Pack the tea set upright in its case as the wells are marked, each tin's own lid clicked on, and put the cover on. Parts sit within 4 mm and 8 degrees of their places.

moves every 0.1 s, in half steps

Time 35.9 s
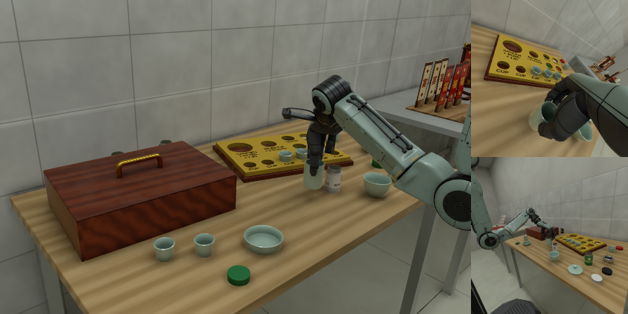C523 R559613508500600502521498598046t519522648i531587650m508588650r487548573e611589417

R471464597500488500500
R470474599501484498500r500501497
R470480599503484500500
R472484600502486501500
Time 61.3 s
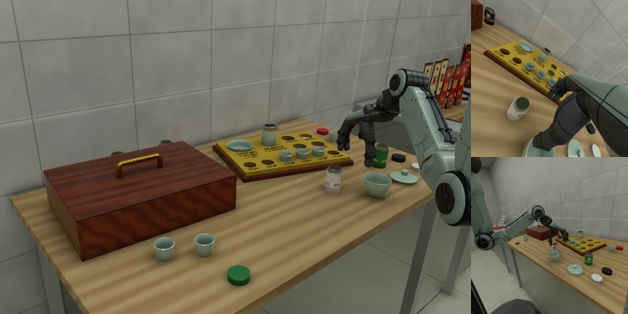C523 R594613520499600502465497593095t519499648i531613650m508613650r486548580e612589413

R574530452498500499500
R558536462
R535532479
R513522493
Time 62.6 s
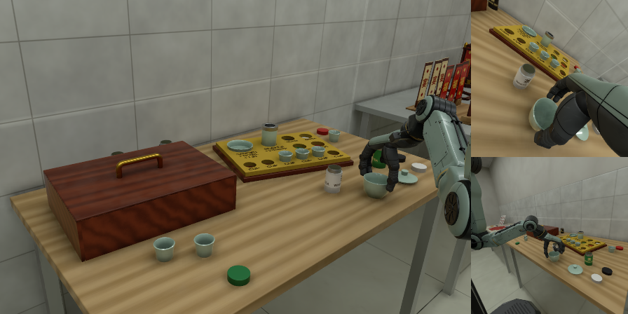C523 R607627511499600502464498593081t520506648i531605650m508608650r486548580e610588401

R500512500t500506500i500494500m500495500
Rt500505500i500494500m500495500
Rt500505501i500494501m500495500
Rt500500501i500499501m500495500
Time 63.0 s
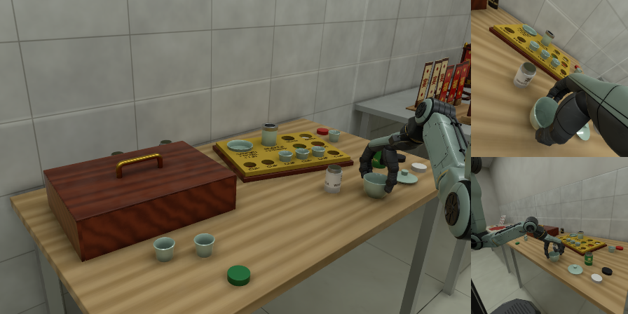C523 R607628511499600502465498593071t519510649i531599650m508601650r486548580e610588401

Rm500495500
Rt500499500m500495500
Rt500499500i500501500m501500500
Rt500505499i500498499m500499499r500501499
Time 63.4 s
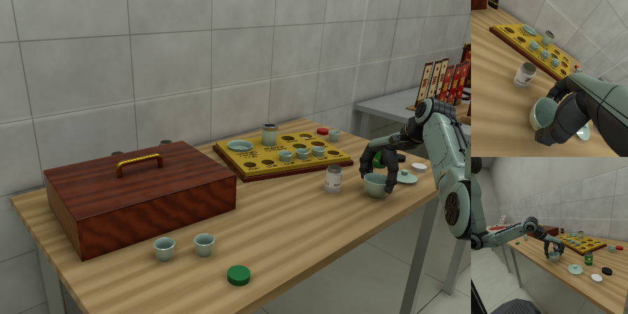C523 R607628511500600502465498593071t519509649i531600651m508598650r486548580e610588401

Rt501511499i500496499m500497499r500500497
Rt501513500i500494500m500494499r500500496
Rt500510500
R500496500t500512500i499492500m500491499r500500497
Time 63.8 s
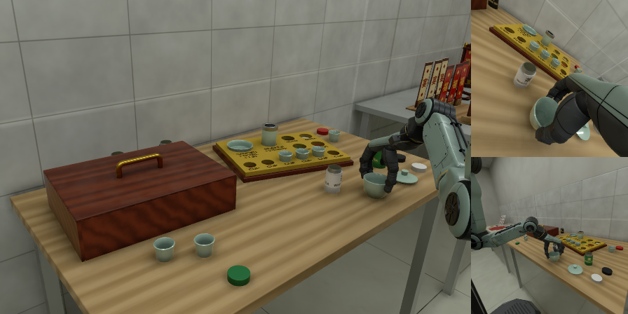C523 R607628511499600502465498593068t520511649i531598650m508598650r486548576e610588400

R500480500t500513499r500500497
R496458502r500500497
R484434510r500501497
R471420520r500501497
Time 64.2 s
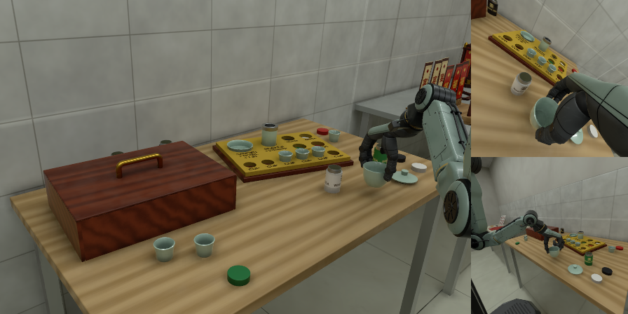C523 R605617513500600502465498594067t520511649i531597650m508597650r486549572e611588403

R453424534
R437438544r500501497
R425456550
R418472555
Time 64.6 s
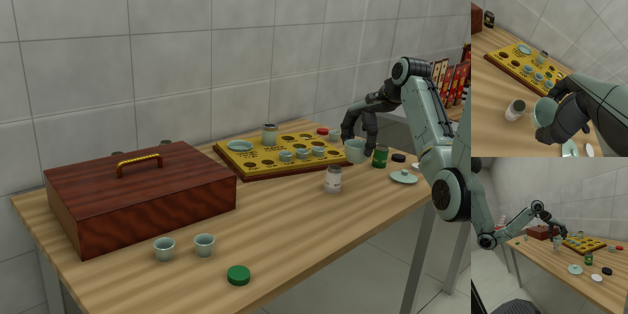C523 R590605523500600502465499594067t520511649i531597650m508597650r486550569e612589418

R415484555r500502499
R416492558
R416498558
R414502557
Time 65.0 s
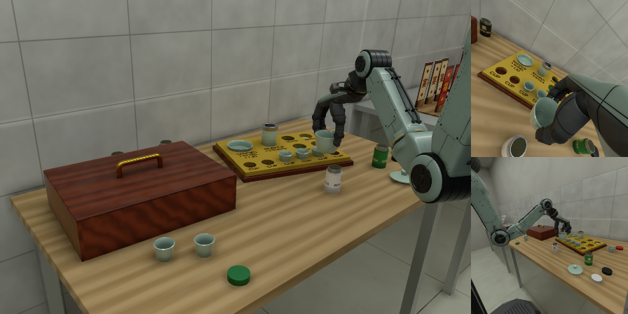C523 R572604535500600501465499594067t520511649i531597650m508597650r486552568e608587433

R415504555
R417506557
R416506558
R416504558
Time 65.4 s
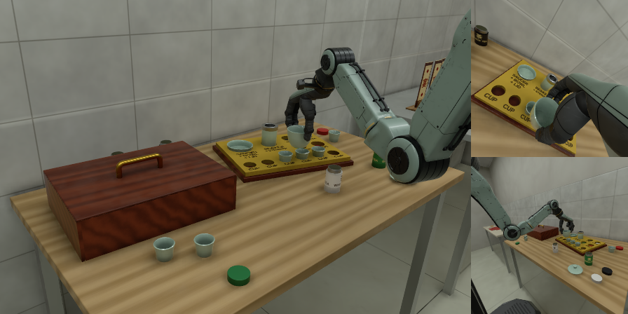C523 R552605548500600501465499594067t520511649i531597650m508597650r486552568e600583447

R416504558
R416504558
R417506557
R417508557
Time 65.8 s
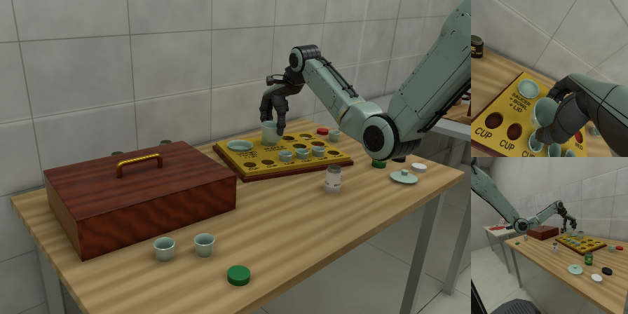C523 R533606560500600501465499593067t520511649i531597650m508597650r486552568e589576460

R418512558
R418514558
R425518553
R434524547
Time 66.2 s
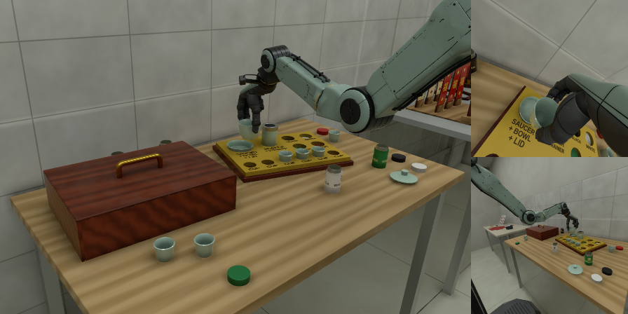C523 R516609572500600501464499593067t520511649i531597650m508597650r486552568e577565472

R451530535
R470532522
R488526511
R499514504
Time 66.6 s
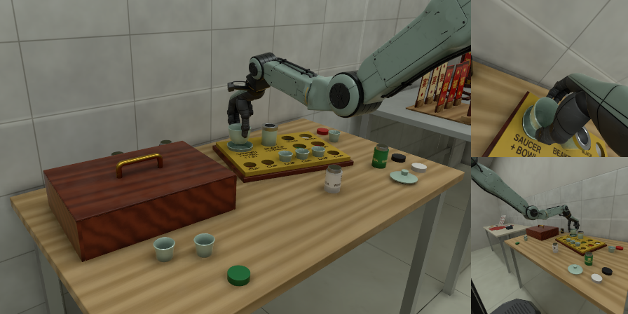C523 R509615576500600501464499593067t520511649i531597650m508597650r486552568e572558477

hold
hold
hold
hold
R503502502
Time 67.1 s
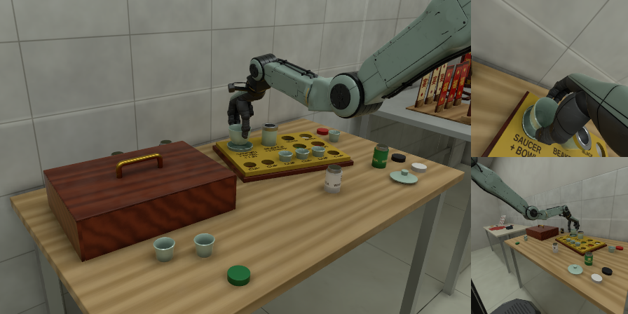C523 R510615577500600502465498593067t520511649i531597650m508597650r486552568e572558477

R508504503500500503500
R506504502
R503506500499500502500
R500520500
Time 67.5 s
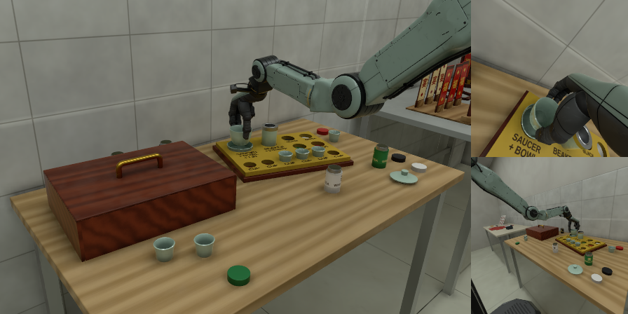C523 R511617577498600501465498593067t520511649i531597650m508597650r486552568e573559477

R500534500
R500532500
R500520500
hold
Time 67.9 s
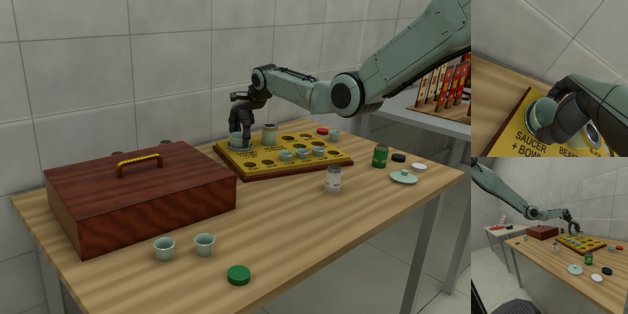C523 R511623577498600501465498594067t520511649i531597650m508597650r486552568e573558478

hold
R500502500
hold
Rt499510499i500495499m500495499
Rt500504500i500499500m500498500
